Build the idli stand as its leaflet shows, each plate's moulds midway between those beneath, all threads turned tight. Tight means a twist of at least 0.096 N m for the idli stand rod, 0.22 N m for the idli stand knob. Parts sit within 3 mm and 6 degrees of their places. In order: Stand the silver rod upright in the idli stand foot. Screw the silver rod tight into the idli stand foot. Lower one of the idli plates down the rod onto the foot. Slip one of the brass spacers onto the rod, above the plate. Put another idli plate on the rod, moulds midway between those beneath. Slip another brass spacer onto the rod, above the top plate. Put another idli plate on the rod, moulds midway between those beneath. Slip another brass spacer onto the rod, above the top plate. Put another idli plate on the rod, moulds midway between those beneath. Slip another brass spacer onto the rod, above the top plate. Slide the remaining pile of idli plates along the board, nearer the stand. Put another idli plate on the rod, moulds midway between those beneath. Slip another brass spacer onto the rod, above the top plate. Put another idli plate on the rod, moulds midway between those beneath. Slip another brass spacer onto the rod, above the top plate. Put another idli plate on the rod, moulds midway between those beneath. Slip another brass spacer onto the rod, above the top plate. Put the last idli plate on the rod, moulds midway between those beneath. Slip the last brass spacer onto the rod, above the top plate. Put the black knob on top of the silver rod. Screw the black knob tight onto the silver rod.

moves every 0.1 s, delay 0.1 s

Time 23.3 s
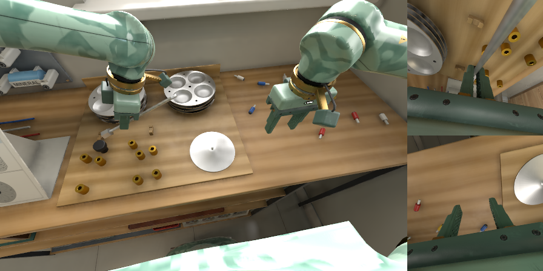C557 R546588310501600500402501480039e617540291 L449589315466593490530501405007e410511286

R476515490500498501490 L531491495506494483500
R479518492 L531491495507494483500
R483519494500499500494 L531492494507494483500
R487517496 L530493495507495484500
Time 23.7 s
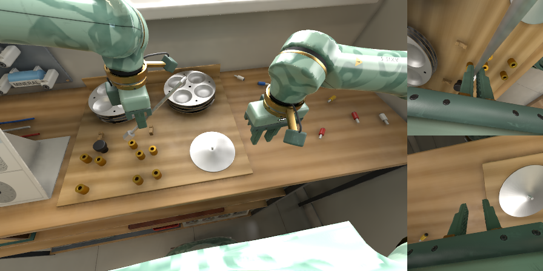C557 R536596306501600500403501477022e608545299 L463584313491600497539501408007e405511284

R491514498 L531494495507495484500
R495509499 L531496495508494484500
R497505499 L531497495509494483500
L531497495509494483500e493515500
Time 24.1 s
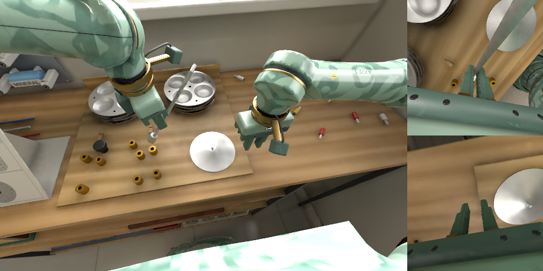C557 R532601305501600500403501476022e604549301 L476582311514599509547501412007e401514283

R500500499500500500497 L531498495509494484500
R500500499500500500497 L532500495509494484500
L532503495510495484500
L531505495511495485500
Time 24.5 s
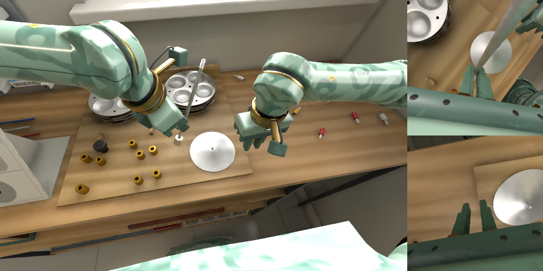C557 R532602305501600500403501476019e604549301 L490582309536590524555500417007e400520283

R500499500 L530505495511494485500
L529505495510494486500
L524504495508496488500
L517503497506497492500
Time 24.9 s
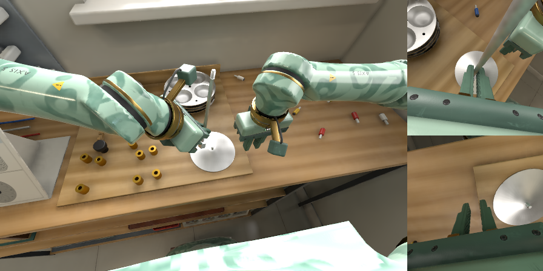C557 R532602305501600500403501476019e604549301 L502584307550577540562501422007e403529287

L510501498504498495500
L505500498
hold
L500500500500500499500
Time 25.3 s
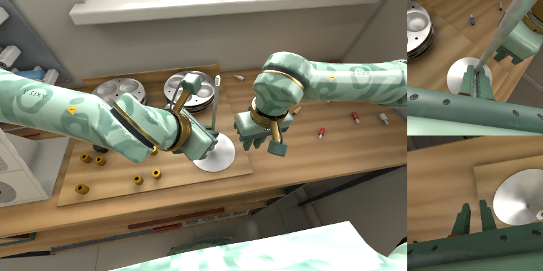C557 R532602305501600500403501476019e604549301 L506585306554571545564500423007e405535289

L500500500
hold
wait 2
L501499500
L502499501
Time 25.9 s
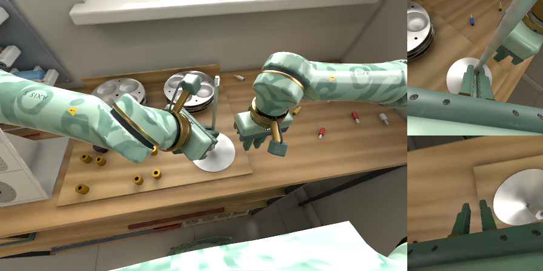C557 R532602305501600500403501476019e604549301 L506585306554571545564500423007e405536289

L502500501
L501503500
L500505499
L500505499
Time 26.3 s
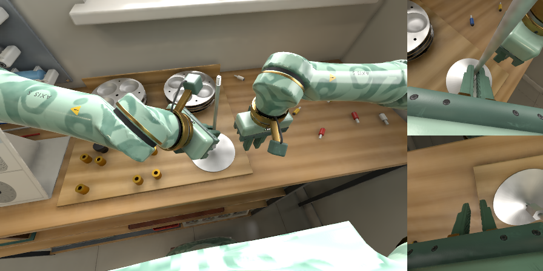C557 R532602305501600500403501476019e604549301 L507586307554571545564500423007e406537289

hold
hold
hold
hold
hold
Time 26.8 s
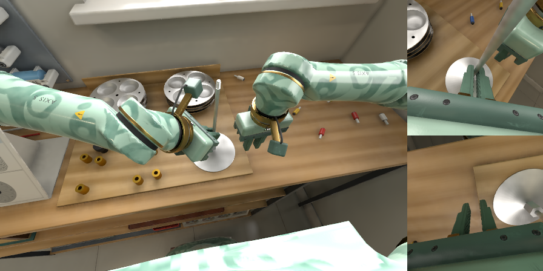C557 R532602305501600500403501476019e604549301 L507587307554571545564499423007e406538289

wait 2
L500502499
L500505499500500500523
hold
L500501499
hold
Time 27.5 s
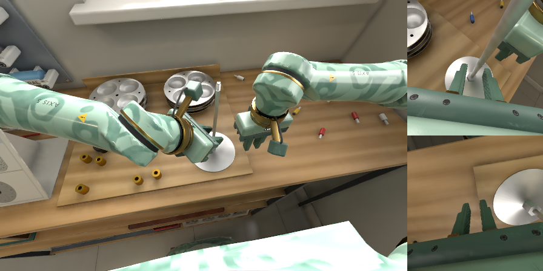C557 R532602305501600500403501476019e604549301 L507588307554571545564499423030e406539289

R500498499 L500501499500500500508
R500492499 L499505499500500501500
R500484499 L499510499499500502518
R500472500 L498518498498500503500
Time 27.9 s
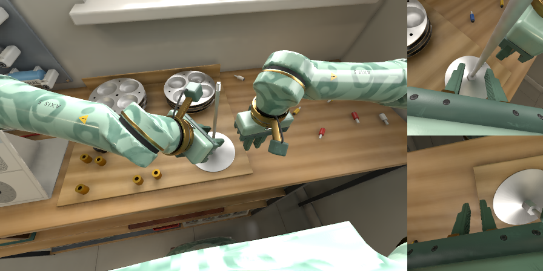C557 R532600305501600500403501476019e604548301 L507590306554571545564500423038e406540289

R500461500 L497525497497500503512
R500455499 L497526498497500503500
R499453499e496477504 L498522498498500503500
R499452500 L499516498
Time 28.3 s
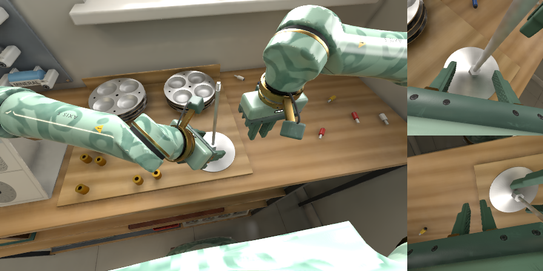C557 R532585305501600500403501476019e604540303 L506599306551575542564500423068e407545289

R498453499 L499510499
R492454499500498500500 L499506499
R486457499500497500500 L500503500
R478460500499495500500 L500502500
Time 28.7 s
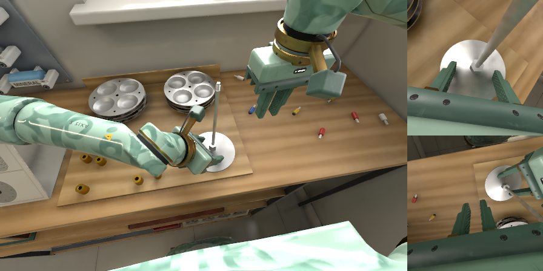C557 R530564305500600501403500475019e600528305 L506605305550576541564500423068e407549289

R472463500499494500500
R469470500500495500500
R468476500500496500500e465484509
R469485501500497500500
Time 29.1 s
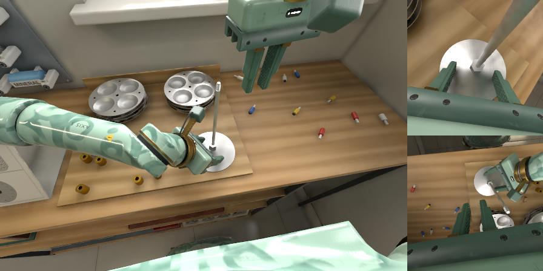C557 R519548305501600500405500468019e588516308 L506605306550576541564500423068e407549289

R472494501
R480499500501499501500
R488500499
R494500500
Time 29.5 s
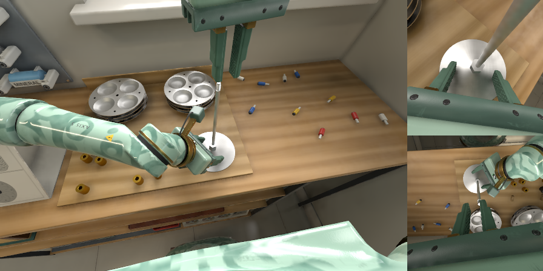C557 R507544306501600500406501465019e576513311 L506605306550576541564500423068e407549289

R497500500500500500500
hold
hold
hold
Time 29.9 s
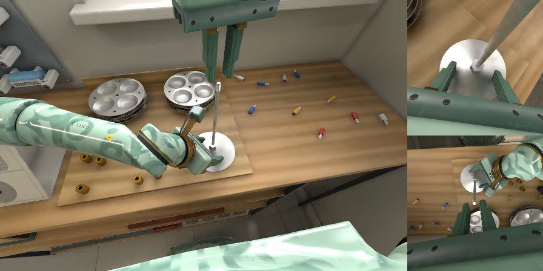C557 R505544306500600500406501465019e574513311 L506605306550576541564500423068e407549289

hold
R500509501
R501519502 L500501500
R501526501 L500502500
R500529500500500501500
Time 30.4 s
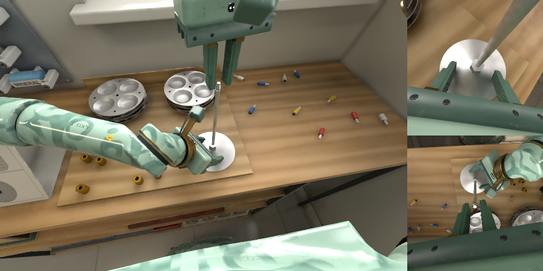C557 R506550307500600500406501465019e574515312 L506605306550576541564499423068e407549289

R500526500
R500519500
R500509499
hold
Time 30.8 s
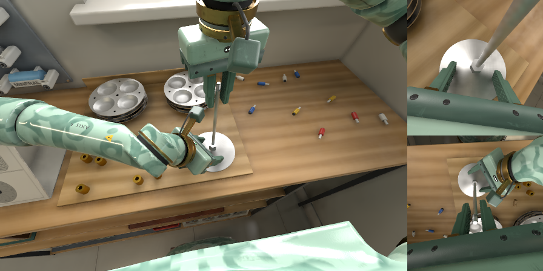C557 R506560306500600500406500465019e576523314 L506605306550576541564500423068e407549289

hold
R500499500500500500481
hold
hold
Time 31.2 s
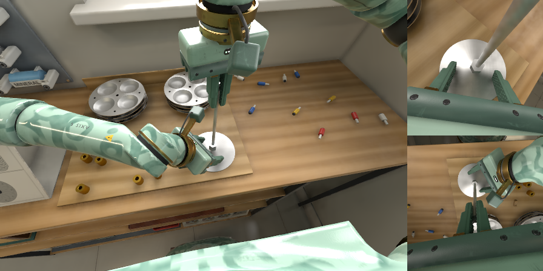C557 R506560306500600500406500465007e576523314 L506605306550576541564500423068e407549289

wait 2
R500500500
R500500500500504500500e499504501
R500500500500524500500e497509502
R500500500499544500500
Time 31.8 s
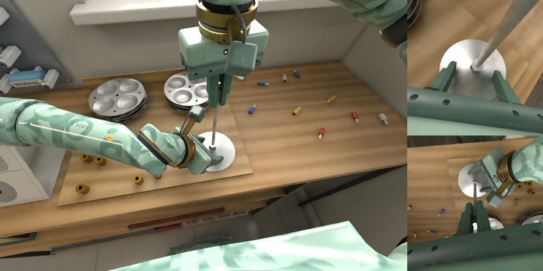C557 R506560306500600500404500472007e575524314 L506605306550576541564500423068e407549289

R500500500499552501500
R500500500500555501500
R500500500500555501500
R500500500500554501500e499506501
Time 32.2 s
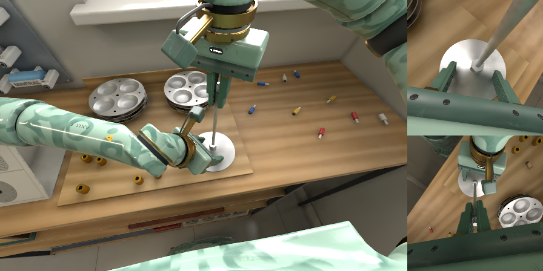C557 R506560306500600500413500550008e574528315 L506605306550576541564500423068e407550289

R500500500500554501500
R500500500500554501500e500502500
R500500500500554501500e502499500
R500500500500554501500e502499500
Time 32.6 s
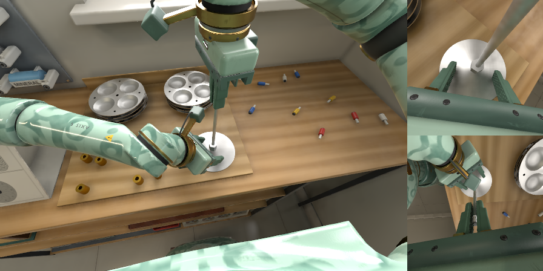C557 R506560306500600500478500598008e573530315 L506605306550576541564500423068e407549289

R500500500500555500500e501500500
R500500500500555500500e500500500
R500500500500555500500e501500500
R500500500500555500500
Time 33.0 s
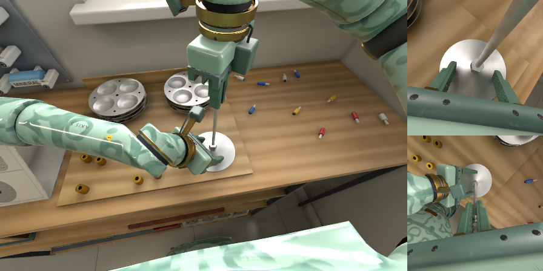C557 R506560306500600500558500581007e573529315 L506605306550576541564500423068e407549289

R500500500500554500500e500502500
R500500500500555501500e502500500
R500500500500555500500e501499500
R500500500500555500500e500500500 L500502500500500501503
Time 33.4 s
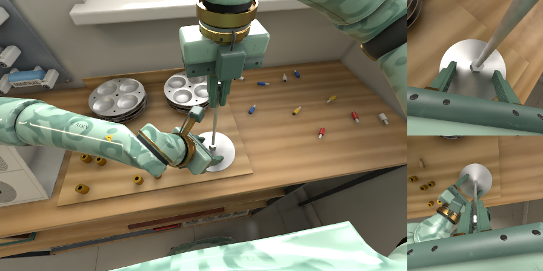C557 R506560306500600500599500512007e573530315 L506605306550576541564500423068e407549289

R500500499500555500500e501501500 L500502500500500501503
R500500500500555500500e501500500
R500500500500555500500e501499500
R500500500500555501500e501501500
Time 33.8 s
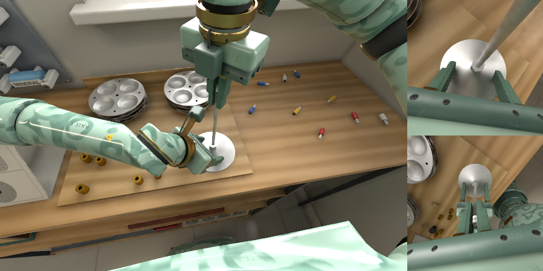C557 R506560306500600500575500434007e573530315 L506605306550576541564500423071e407549289

R500500500500555501500e500501500
R500500500500555501500e500502500
R500500500500555501500
R500500500500550501500
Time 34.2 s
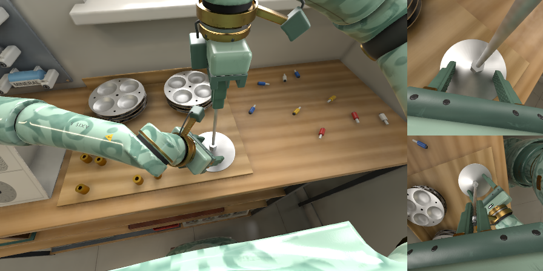C557 R506560306500600500500500400007e573530315 L506605306550576541564500423071e407549289

R500500500500531501500
R500500500500511500500
hold
hold
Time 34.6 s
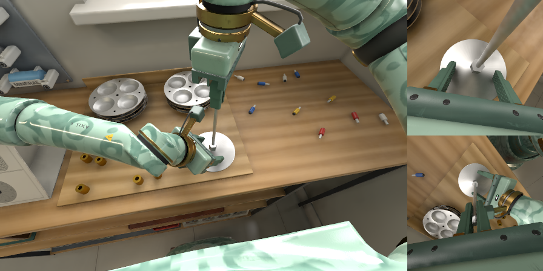C557 R506560306500600500463500407007e572533316 L506605306550576541564500423071e407549289

R500500500500500500512
hold
hold
hold
R500499499500487500500
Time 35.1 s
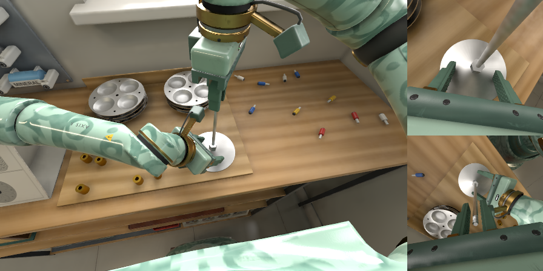C557 R506560306500600500463500407019e572533315 L506605306550576541564499423071e407549289

R500499499500465500500
R500500500500450500500
R501500500500445500500
R501499500500445500500
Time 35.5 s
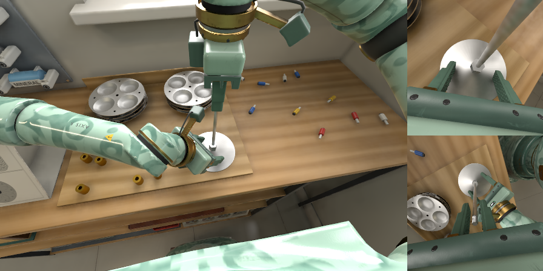C557 R506560306500600500507500400019e574529315 L506605306550576541564500423071e407549289

R500499499500446500500
R500500499500446501500
R500500500500445501500
R500499500501445500500
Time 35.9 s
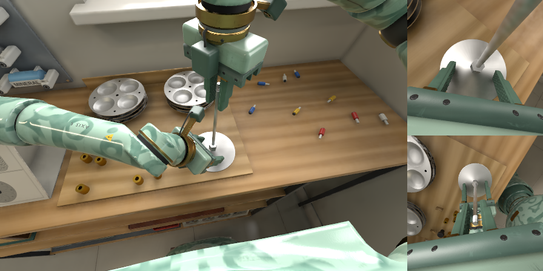C557 R506561306500600499579500439019e576523314 L506605306550576541564500423071e407549289

R500499500501445500500
R500499499500446500500
R501499499500446500500
R500500500500445500500
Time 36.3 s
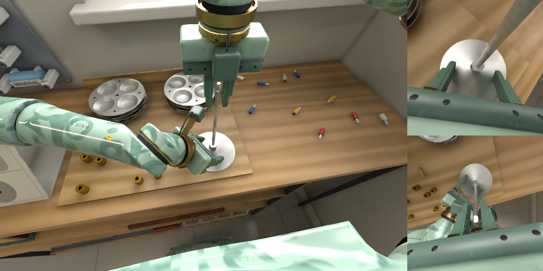C557 R506560306500600500598500518019e577518312 L506605306550576541564500423071e407549289

R500500500500446500500
R500499500500445501500
R501499500500445501500
R501499500501446500500
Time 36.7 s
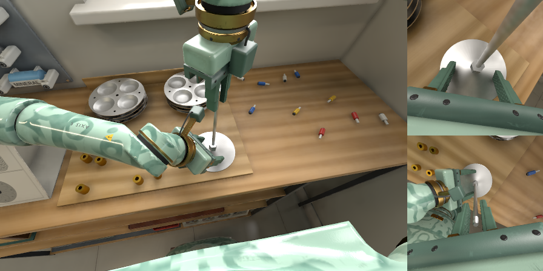C557 R506560306500600500552500585019e578514311 L506605306550576541564499423071e407549289

R500500499501446500500
R500500499500445500500
R500500500500445500500
R500499500500446500500
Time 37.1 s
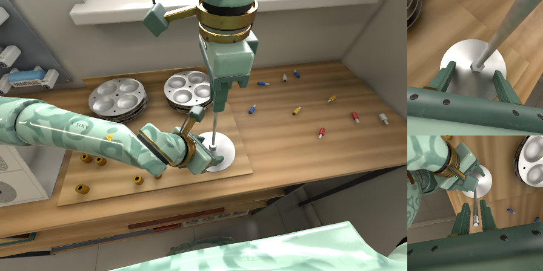C557 R506561306500600500472500596019e578510310 L506605306550576541564500423071e407549289

R500499499500445500500
R500499500500445500500
R501500500500446500500
R500500500500446500500
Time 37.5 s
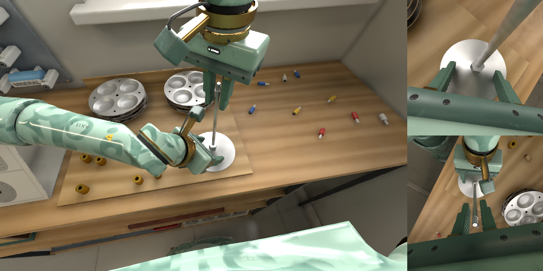C557 R506560306500600500410500543019e579507308 L506605306550576541564500423071e407549289

R500500499500445500500
R500499499501457500500
R500499500501480500500
R500500500500495500500
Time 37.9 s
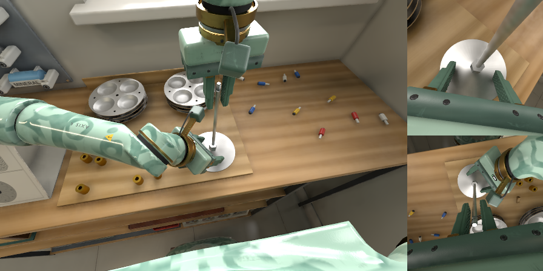C557 R506560306500600500405500469019e579505308 L506605306550576541564499423071e407549289

hold
R501500500500501500480
hold
R500499499
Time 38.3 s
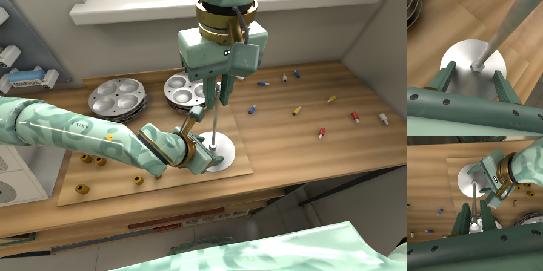C557 R506560306500600500406500465018e579505307 L506605306550576541564499423071e407549289

hold
R500499499500512500500
R500500499499534500500
R500500499499550500500e500509504
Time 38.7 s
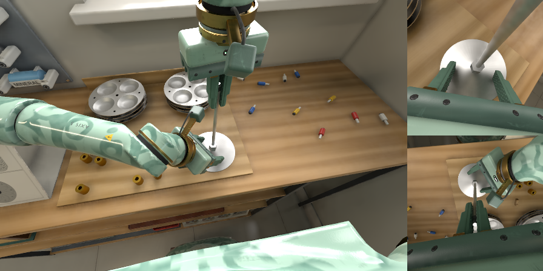C557 R506560306500600500404500473007e579505307 L506605306550576541564499423071e407549288

R500500499500555501500
R500500499500554501500
R499500500500555501500
R499500500499555501500
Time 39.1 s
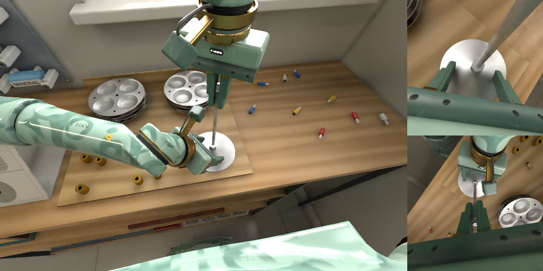C557 R506560306500600500413500549007e578508309 L506605306550576541564500423071e407549289

R500500499500555501500
R500500499500554501500
R500500500500554500500
R500500500500554500500
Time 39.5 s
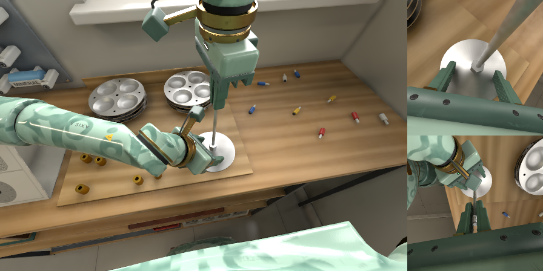C557 R506561306500600500479500598007e578511310 L506605306550576541564500423071e407549289

R500500500500555501500
R500500500500554501500
R499500500500555500500
R499500500500555500500
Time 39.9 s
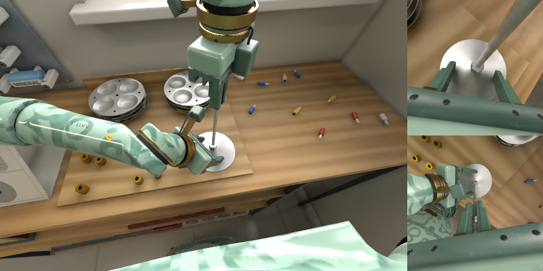C557 R506561306500600500558500582007e578514311 L506605306550576541564500423071e407549289

R500500500500555501500e497513504
R500500500500555501500
R500500500499554501500
R500500500499554501500
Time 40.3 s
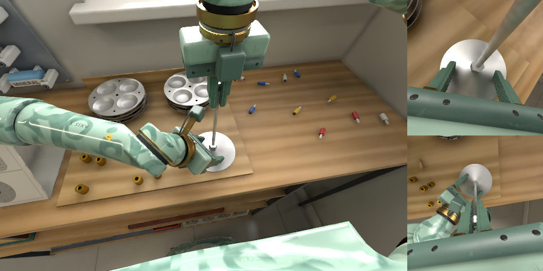C557 R506560306500600500599500511007e577518312 L506605305550576541564499423071e407549289

R500500500499554500500
R500500500500555500500
R500500500500555501500
R500500500500555501500
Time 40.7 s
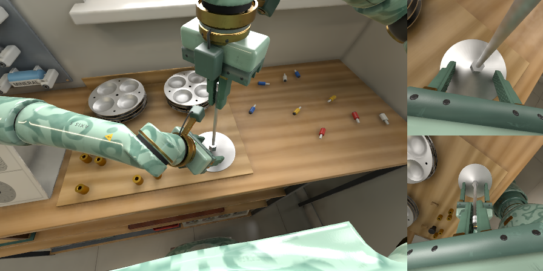C557 R506560306501600500575500434007e576522314 L506605305550576541564500423071e407549289

R500500500500554501500e496516503
R500500500500554501500
R500500500500554501500
R500500500500542501500
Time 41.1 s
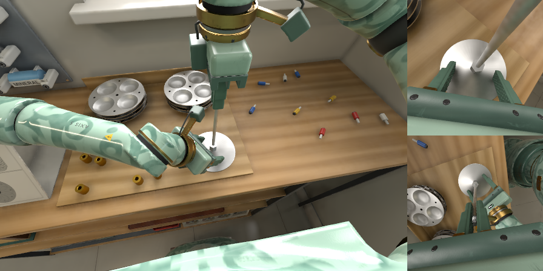C557 R506560306500600500501500400008e574528315 L506605305550576541564500423071e407549289

R500500500500521501500
hold
R500500500500500500500
hold
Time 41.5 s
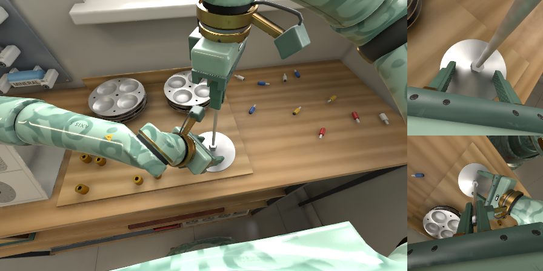C557 R506560306500600500462500407007e573531315 L506605305550576541564500423071e407549289

hold
R500500500500500500512
hold
hold
R500499499
